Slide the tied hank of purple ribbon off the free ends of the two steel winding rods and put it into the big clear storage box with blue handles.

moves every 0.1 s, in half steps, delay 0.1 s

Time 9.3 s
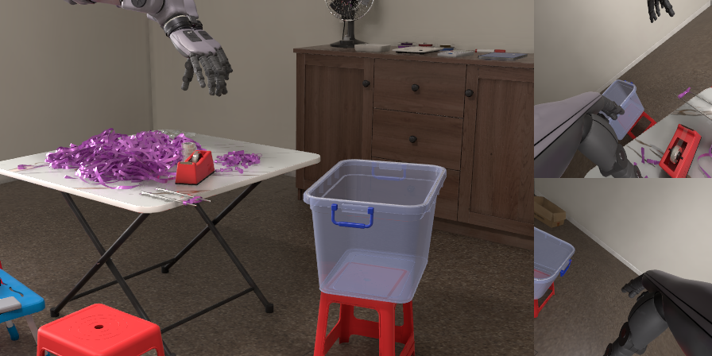C514 R459556687500600500578500437096t515488623i526605624m505606625r484606622l460602603e363490724 L450564807500600500422500563096t515512623i526395624m505394625r484394622l460398603e367494867

hold
Lm500502500
Lm500519499r501511501l500502501
Lm500544485r504542494l505524507
Lm500554462r505562467l511553495
Li500501500m500539457r503549448l512559467
Lm500516471r501520459l507536454
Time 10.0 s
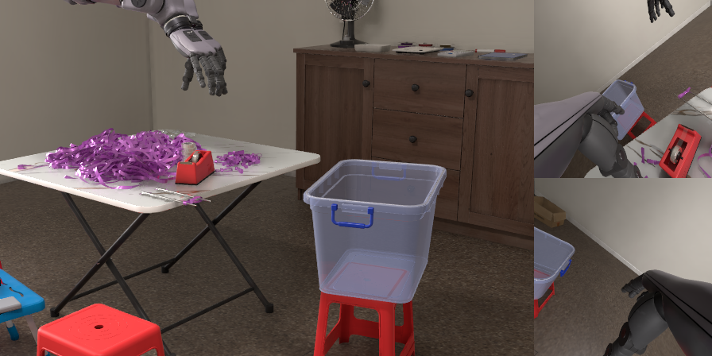C514 R460556687500600500578500437096t515488623i526605624m505606625r484606622l460602603e363490724 L450564807500600500422500563075t515512623i526395624m505448598r489451601l469442605e367494867

Lm500504488r500503481l501509467
Li500499500m500501494r500501493l499498486
Li500501501m500500495r500500495l500499494
L498504496t500497501i499508501m500500497
L495510490500498502500t500493501i499512501
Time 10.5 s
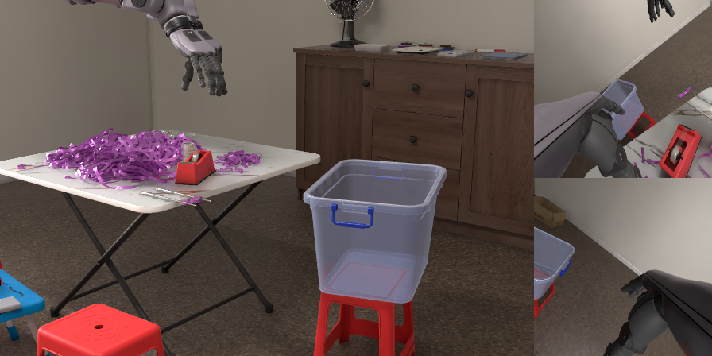C514 R460556687500600500578500437096t515488623i526605624m505606625r484606622l460602603e363490724 L450564807500600500422500563071t515512623i526396625m505456575r489460567l473462561e367494867

L491516483502496504500t500490501i499512500
L490520477504494506500t500489501i499510500
L488526473504494506500t500490500i499510500
L484532469502494506500t500490500i499510500
L482536465503492508500t500489500i499510500
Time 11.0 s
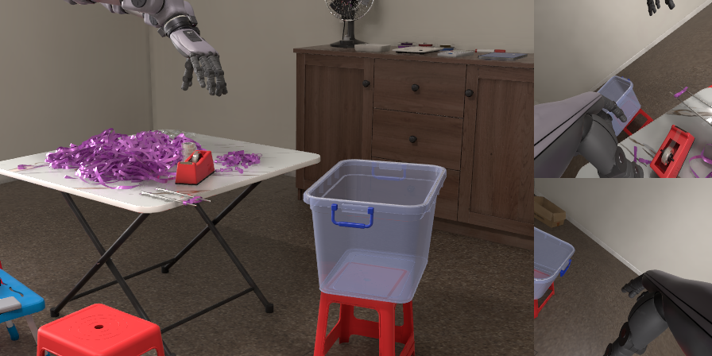C514 R460556687500600500578500437096t515488623i526605624m505606625r484606622l460602603e363490724 L447570801496600502420495559046t515497625i524416626m505457574r489460566l473463560e364498858

L482534465503492508500t500489500i499510500
L483534463503492508500t500490500i499511500
L482536465503492510500t500491500
L483536463503492508500t500492500i500505500
L483536463503490508500t500491500i500504500
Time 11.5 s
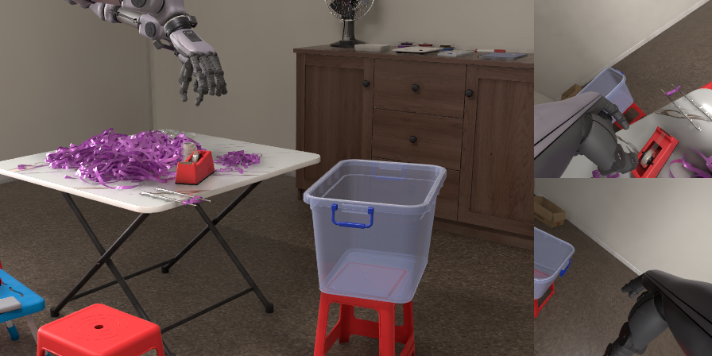C514 R459556687500600500578500437096t515488623i526605624m505606625r484606622l460602603e363490724 L442580792486599504416486553022t515481625i522431626m505457574r489460566l473463560e362503842

L483536463503492508500t500497499i499506499r500500499
L483536463503492508500t501486496i499517495m500500497r500500497l500500498
L482534465503492508500t500498500i500499500m500500499r500499500l500500499
L482534465503492508500t500496500i500502500r500500501
L484530469504492506500t499504502i501491503m500500502l500500501
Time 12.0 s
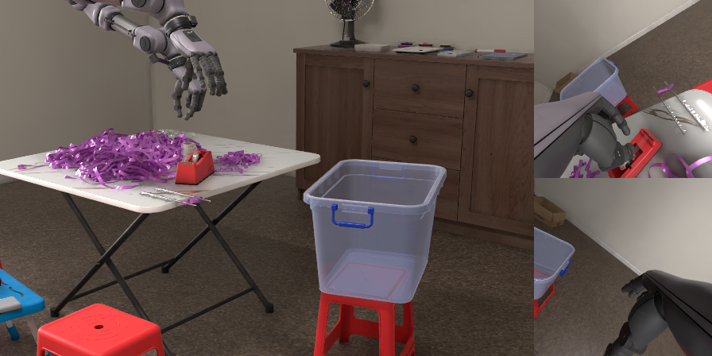C514 R459556687500600500578500437096t515488623i526605624m505606625r484606622l460602603e363490724 L436590781478597506414478545007t516471623i522440624m505457573r489460565l473463558e362505828

L488526475502494506500m500500501
L489520481502496506500
L493514485502496504500i500499500
L495508492
L498504496
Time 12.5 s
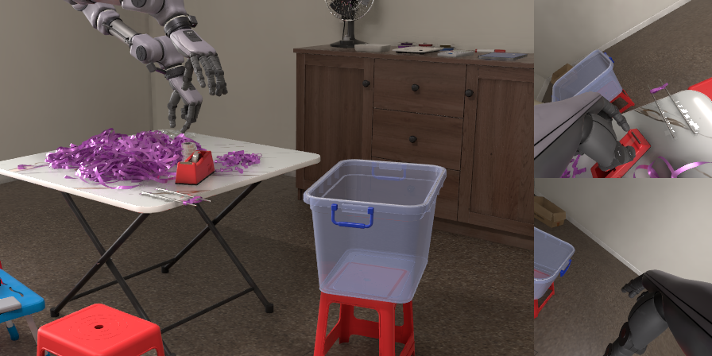C514 R460556687500600500578500437096t515488623i526605624m505606625r484606622l460602603e363490724 L433596775473596507413472540013t515473625i522434626m505457574r489460566l473463559e364506820

hold
hold
hold
B505500495
B517502481
B532503463
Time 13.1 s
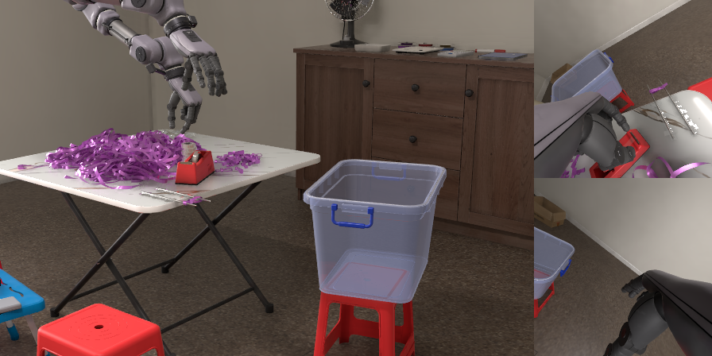C514 R459557686500600500577500437096t515488623i526605624m505606625r484606622l460602603e363490723 L433596775473596507413472541013t515473625i522434626m505457574r489460566l473463559e365506819

B544503448
B551502440
B552502440
B546503447
B536503458
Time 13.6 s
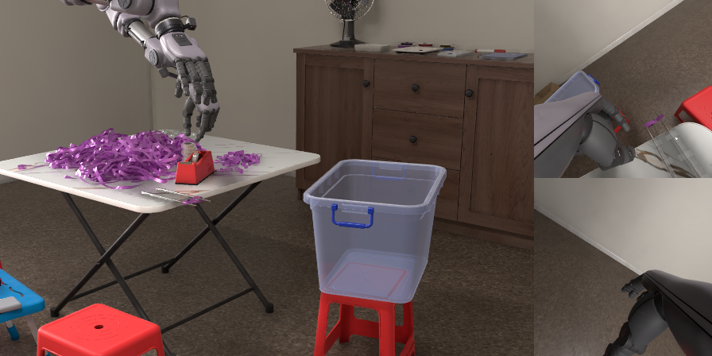C514 R457556650500600500564500423096t515488623i526605624m505606625r484606622l460602603e369490705 L449596742475596512422473557013t515473625i522434626m505457574r489460566l473463559e389506799

B521502475
hold
hold
hold
hold
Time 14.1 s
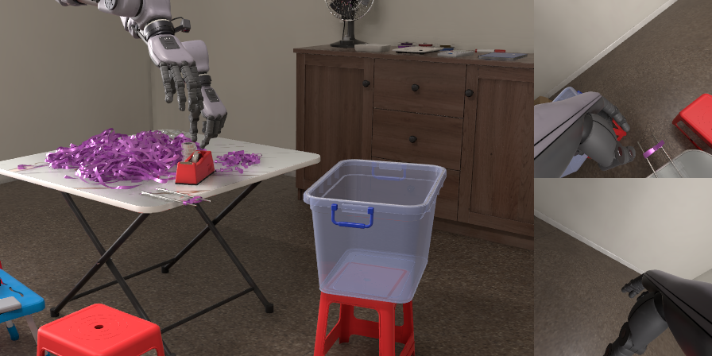C514 R453556635500600500557500418096t515488623i526605624m505606625r484606622l460602603e371490697 L453596727476596514427472563013t515473625i522434626m505457574r489460566l473463559e399506789

hold
hold
hold
R500502500 L500502500
R500512500e500512500 L500512500e500512500
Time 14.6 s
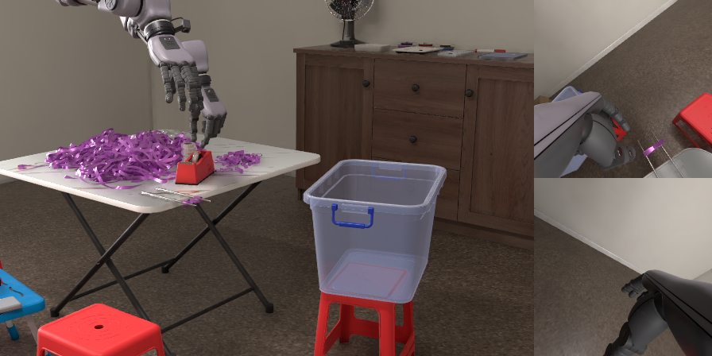C514 R453556635500600500557500418096t515488623i526605624m505606625r484606622l460602603e371490697 L453596727476596514427473563013t515473625i522434626m505457574r489460566l473463559e399506789

R500528500e500530500 L500528500e500528500
R498542500e500540500 L500542500e500540500
R500550500e500540496 L500550500e504544498
R502548498e500538496 L500548500e502542498
R500542500e500540498 L500542500e500540500
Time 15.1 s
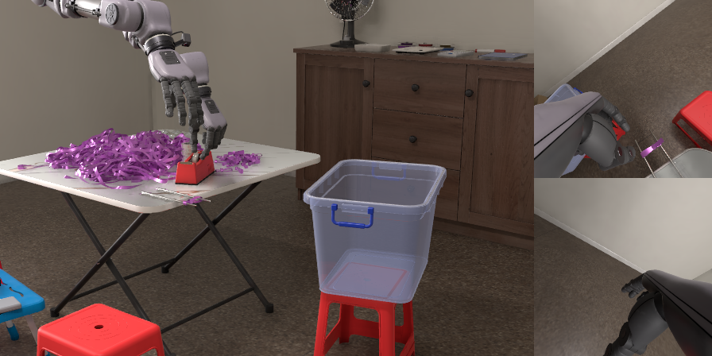C514 R453565635500600500557500418096t515488623i526605624m505606625r484606622l460602603e371497697 L453605727476596514427472563013t515473625i522434626m505457574r489460566l473463559e399514789

R500540500e500542500 L500542500e500540500
R500542500e500542500 L500542500e500542500
R500540500e500542500 L500540500e498542500
R500534500e500542502 L500534500e498540502
R500526500e500542506 L498526500e494536504
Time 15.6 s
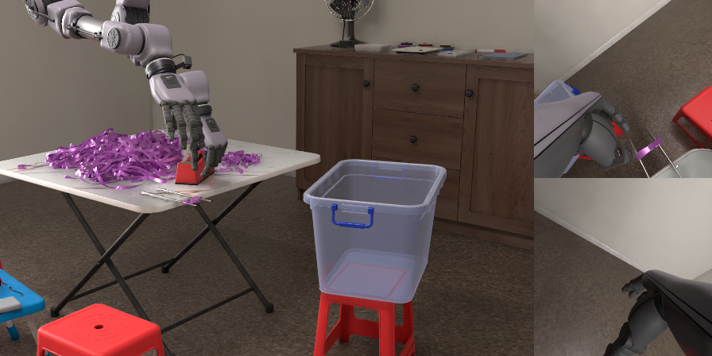C514 R454577635500600500557500418096t515488623i526605624m505606625r484606622l460602603e371509696 L453617727476596514427473563013t515473625i522434626m505457574r489460566l473463559e400525789

hold
L500502500
hold
hold
hold
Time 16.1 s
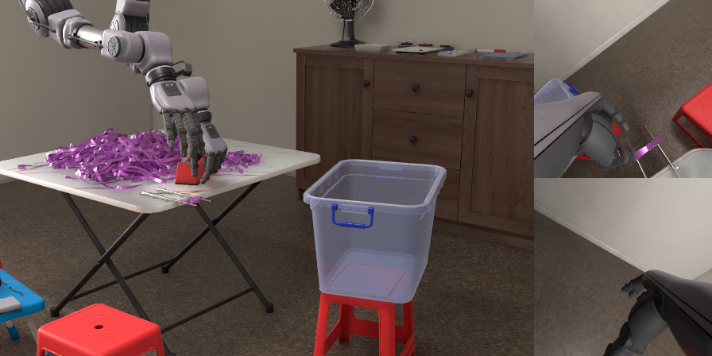C514 R454580635500600500557500418096t515488623i526605624m505606625r484606622l460602603e371514697 L453620727476596514427473563013t515473625i522434626m505457574r489460566l473463559e399530789

L492516499
L484534499
L478544498500502500500
L478548500
L484542503
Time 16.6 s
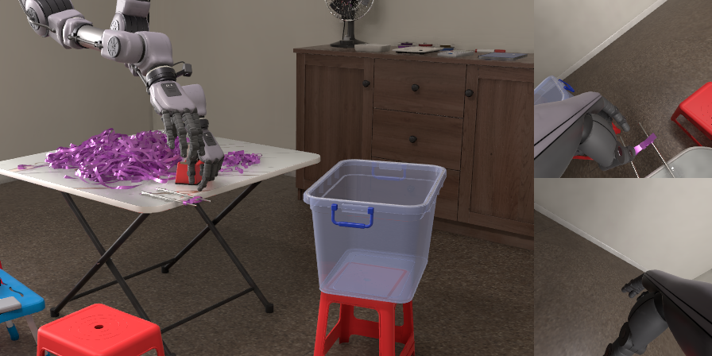C514 R454580635500600500557500418096t515488623i526605624m505606625r484606622l460602603e371514697 L450626727476596514428472563013t515473625i522434626m505457574r489460566l473463559e399530787

L490534503
L492530503
L492526503t500497500i500503500
L496518502t500493500i499506500
L498512502i499506500
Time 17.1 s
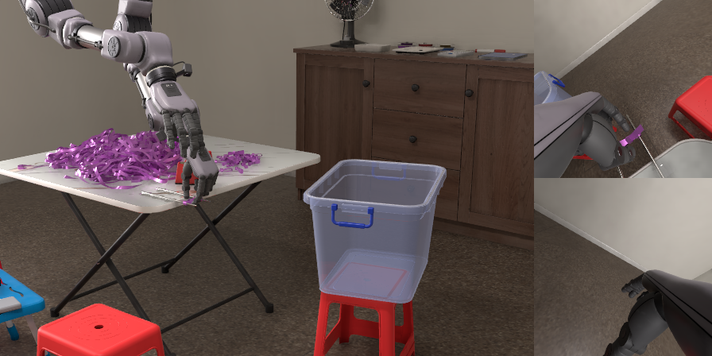C514 R454580635500600500557500418096t515488623i526605624m505606625r484606622l460602603e371514697 L446636727476596514428472564012t515473625i522435626m505457574r489460566l473463559e402530784

Lt500494500i499507500
Lt500495500i499507500
Lt500495499i499507499
Lt500494500i499508499
Lt500493499i499508498
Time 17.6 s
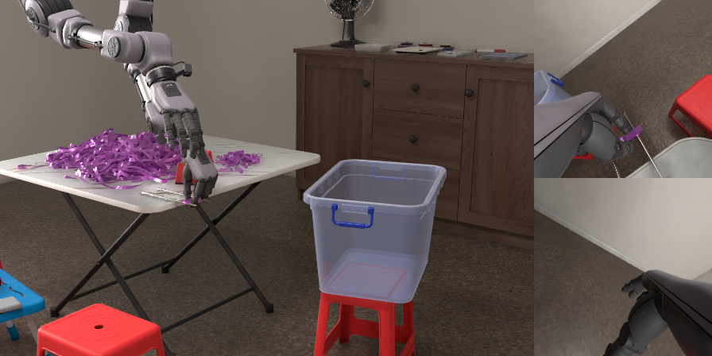C514 R454580635500600500557500418096t515488623i526605624m505606625r484606622l460602603e371514697 L446637727476596514428473564000t515465625i521443627m505457574r489460566l473463559e403530783

Lt501492499
Lt501491498i499510497
Lt503483495i499514495m500500498r500500498l500500498
Lt503477492i498518492m500500497r500500497
Lm500500497r500500497l500500497
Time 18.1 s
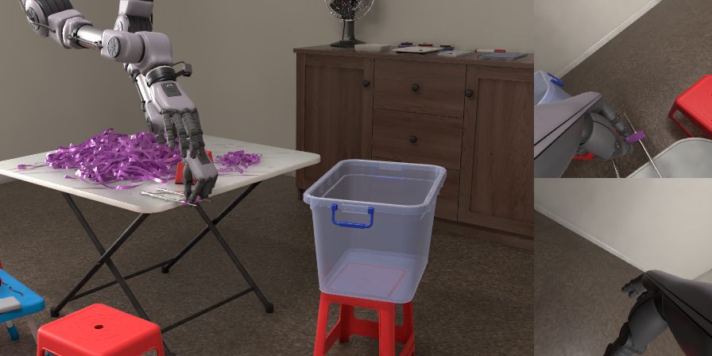C514 R454580635500600500557500418096t515488623i526605624m505606625r484606622l460602603e371514697 L446637727476596514428473564000t513465626i521449626m505457573r489460565l473463558e403530783

L500502502m500500497r500500497
Lm500500497r500500497l500500498
L502500504m500500497r500500497l500500498
Lm500500497r500500497l500500498
Lm500500497r500499497l500499498
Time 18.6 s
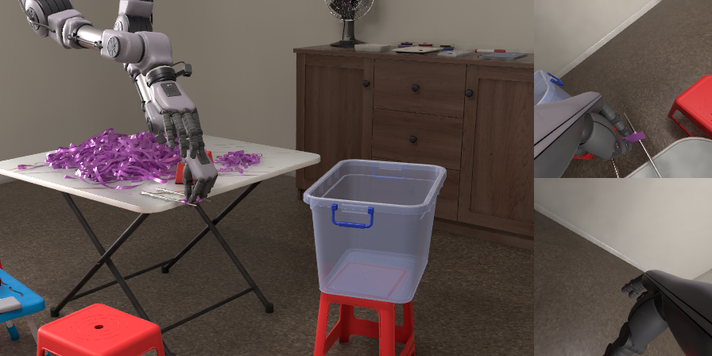C514 R453580635500600500557500418096t515488623i526605624m505606625r484606622l460602603e371514697 L446637728476596514428472563000t512463625i521449626m505456568r489460560l473463555e403530783

Lm500500497l500499498
Lm500500497r500499498l500499498
Lm500499498r500499498
Lm500499498l500499499
Lm500499499r500498499l500499499
Ll500499499
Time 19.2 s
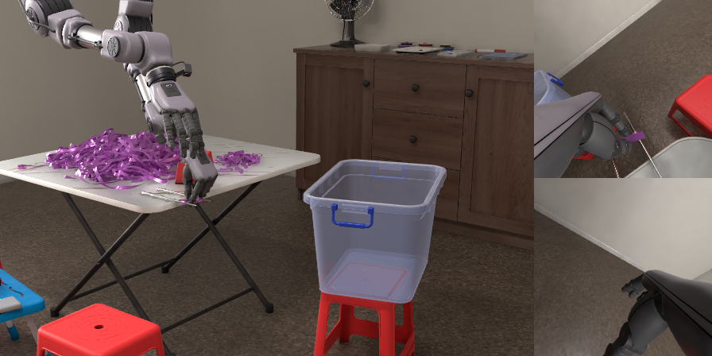C514 R453580635500600500557500418096t515488623i526605624m505606625r484606622l460602603e371514697 L446637728476596514428472563000t512463625i521449626m505455563r488457556l472460551e403530783

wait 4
L504500500
L515500491
L530500480
L540500471
R504498500 L542500469
R508492495 L542498471
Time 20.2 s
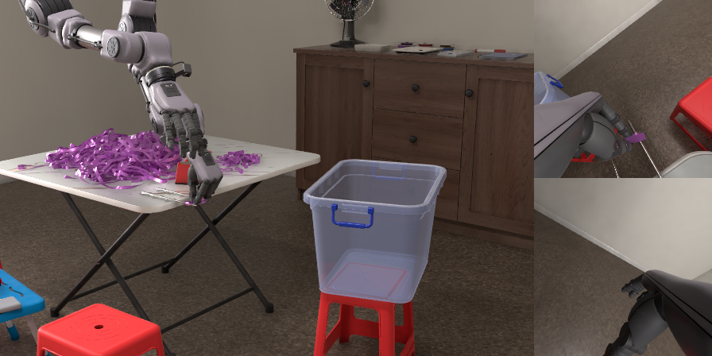C514 R453580635500600500557500418096t515488623i526605624m505606625r484606622l460602603e371514697 L451637724476596514428472563000t512463625i521449626m505455563r488457556l472460551e407531779

R517484485500498500500 L542494473
R528472476498496502500 L543476481502504500500t504481494
R532462470498496502500 L543458493502506500500
R532456468498494502500 L545448511504508502500
R533452466498494504500 L554442524506510502500
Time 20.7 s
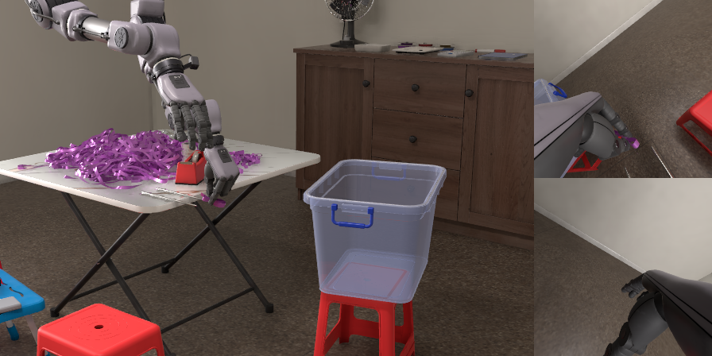C514 R459574630499600499559500419096t515488623i526605624m505606625r484606622l460602603e375508691 L462632718476596515429472565000t511460624i521450625m505455563r488457556l472460551e414531775

R532450468496496504500 L568442527508516505500
R528452470496496502500 L576446530510520505500
R520464479498496502500 L566458527510518505500
R509476487 L545474519508512505500
R502488494 L521486510
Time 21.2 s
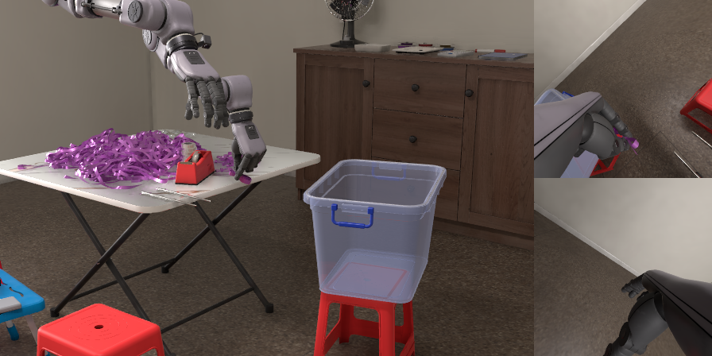C514 R467562622497600496563499422096t515488623i526605624m505606625r484606622l460602603e382495681 L479618726476593526440465572000t510459624i521450625m505455563r488457556l472460551e424531783

hold
hold
L500502500
hold
hold
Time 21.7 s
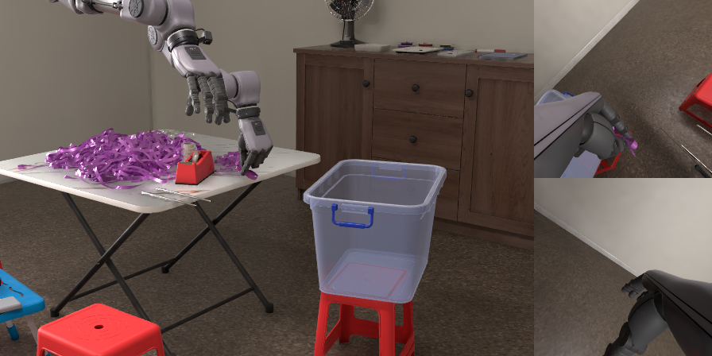C514 R467561621496600496563499422096t515488623i526605624m505606625r484606622l460602603e382494680 L482616728475593528442463573000t510459624i521450625m505455563r488457556l472460551e427531783

hold
B501501500
B504506501
B511515502
R506498500 B518524502
B524531503
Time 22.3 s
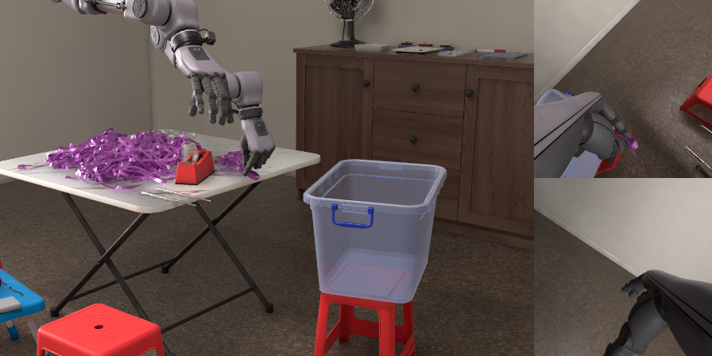C514 R470561622496600496563499422096t515488623i526605624m505606625r484606622l460602603e386494680 L485617728475593528442463573000t510459624i521450625m505455563r488457556l472460551e430531783

B529538504
B533544504
B536548504
B539551505
B540553505
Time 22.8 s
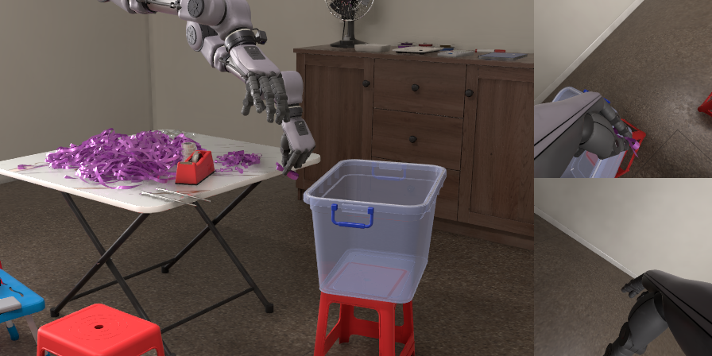C514 R500561622497600496564499423096t515488623i526605624m505606625r484606622l460602603e414494680 L513616729475593528441463572000t510459624i521450625m505455563r488457556l472460551e457531783

B539551505
B538550505
B535546505
B532542504
B527536503
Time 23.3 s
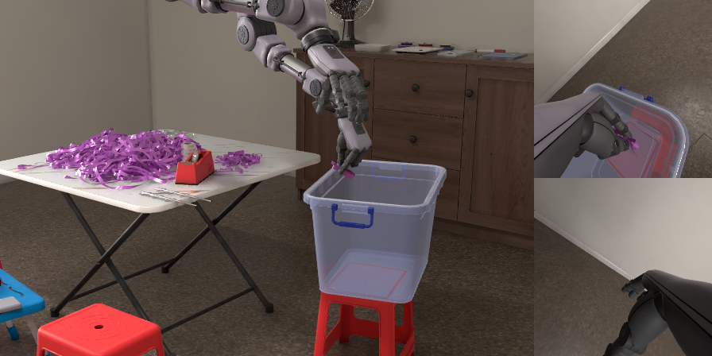C514 R539561623497600496566499424096t515488623i526605624m505606625r484606622l460602603e452494679 L550616730474593527440463571000t510459624i521450625m505455563r488457556l472460551e492531784

B523531503
B517522503
B511514502
hold
hold
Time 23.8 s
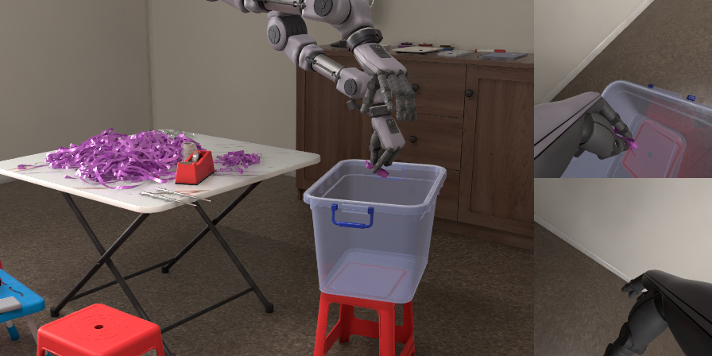C514 R559560625497600496566499425096t515488623i526605624m505606625r484606622l460602603e471494680 L569616731474593527439463570000t510459624i521450625m505455563r488457556l472460551e511531784

hold
hold
hold
hold
hold
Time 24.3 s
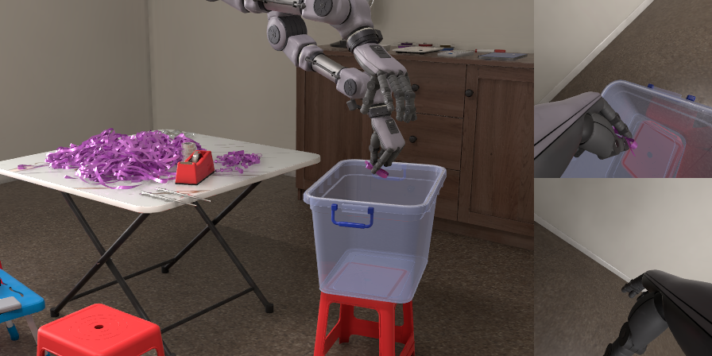C514 R558561624497600496566499425096t515488623i526605624m505606625r484606622l460602603e471494680 L569616731474593527439463570000t510459624i521450625m505455563r488457556l472460551e511531784

hold
hold
hold
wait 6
R500506500e500506500 L500506500e500506500
R500518500e500518500 L500518500e500518500
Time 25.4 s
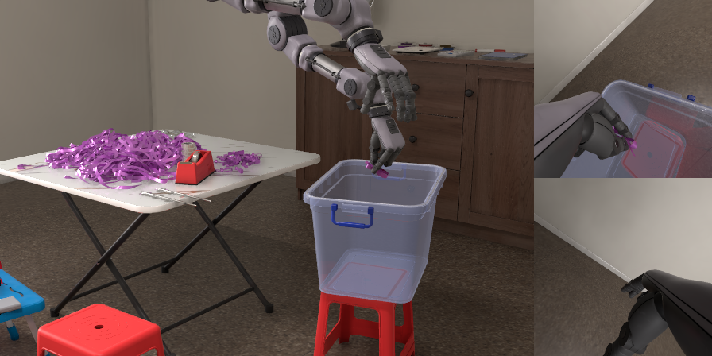C514 R558561625497600496566499425096t515488623i526605624m505606625r484606622l460602603e471494680 L569617731474593527439463570000t510459624i521450625m505455563r488457556l472460551e511531784

R500528500e500530500 L500528500e500530500
R500538500e500538500 L500538500e500538500
R500546500e500538498 L500546500e500540498
R500552500e502534494 L500552500e502540496
R500546498e502534496 L500546500e500540498
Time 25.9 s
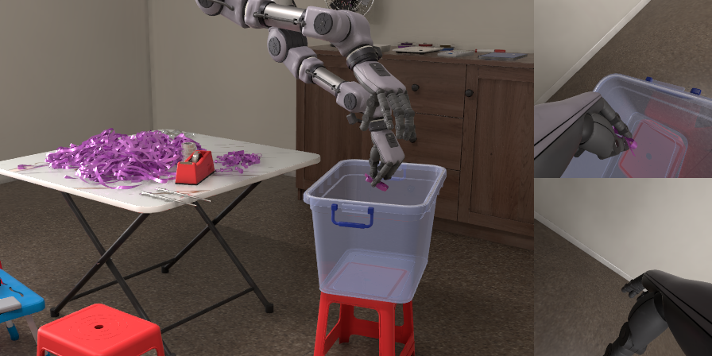C514 R558571625497600496566499425096t515488623i526605624m505606625r484606622l460602603e471502679 L568627732474593527439463570000t510459624i521450625m505455563r488457556l472460551e511539784

R500544498e500538498 L500544498e500540498
R500538500e500542500 L500538500e500540500
R500538500e500540500 L500538500e500540500
R502538500e500540500 L500538500e500540502
R500540500e500542500 L500540500e500542500
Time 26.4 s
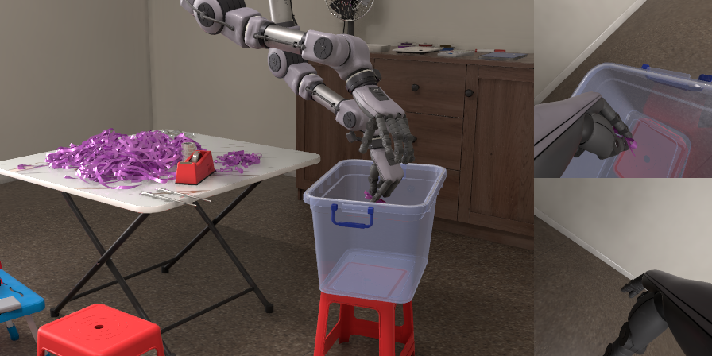C514 R558583625497600496566499425096t515488623i526605624m505606625r484606622l460602603e471512679 L568639732474593527439463570000t510459624i521450625m505455563r488457556l472460551e511550784

R500542500e500542500 L500542500e500540500
R500542500e500538500 L500540500e500540500
R500540500e500540500 L500540500e500540500
R500540500e500540500 L500540498e500540500
R500540500e500542500 L500540500e500540500
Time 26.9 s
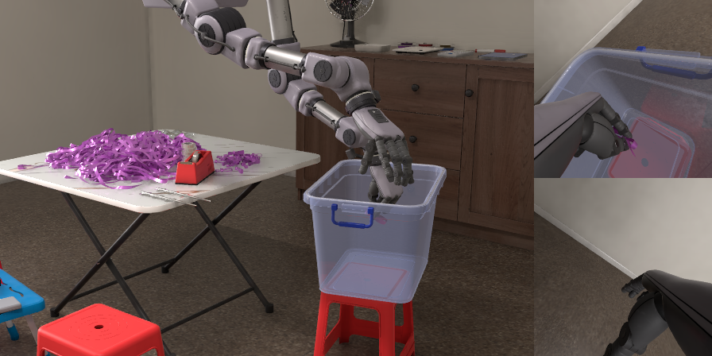C514 R558594624497600496566499425096t515488623i526605624m505606625r484606622l460602603e472523679 L568650731474593527439463570000t510459624i521450625m505455563r488457556l472460551e511561784

R500538500e500540500 L500538500e500540500
R500538500e500542500 L500538500e500540502
R500538500e500542502 L500538500e500540502
R500538500e500540502 L500538500e500540502
R500532500e500544504 L500534500e500540502
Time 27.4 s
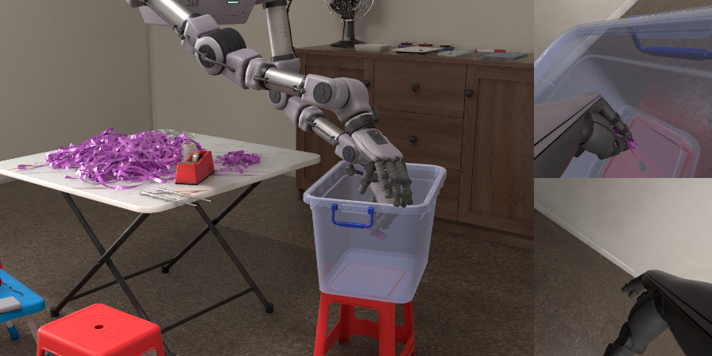C514 R558605624497600496566499425096t515488623i526605624m505606625r484606622l460602603e471535679 L568661731474593527439463570000t510459624i521450625m505455563r488457556l472460551e511573784

R502522500e498544506 L500524500e498536506
R500514500e500526504 L500512500e498522504
R500506500
hold
hold
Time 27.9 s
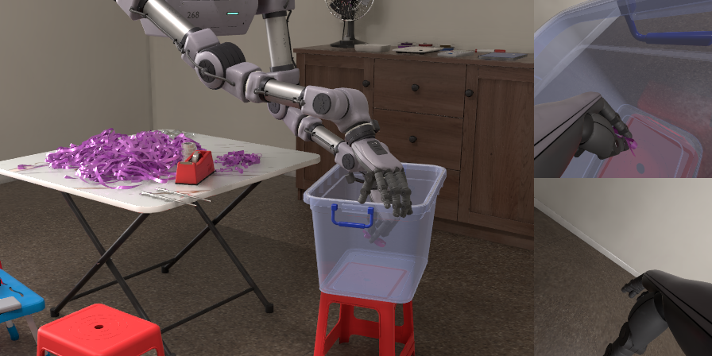C514 R558609625497600496566499425096t515488623i526605624m505606625r484606622l460602603e471543680 L568665731474593527439463570000t510459624i521450625m505455563r488457556l472460551e511580785

hold
hold
L501520508496498500500
R500500500 L501540514492498501500
L500558522490498501500
L502570526486496501500
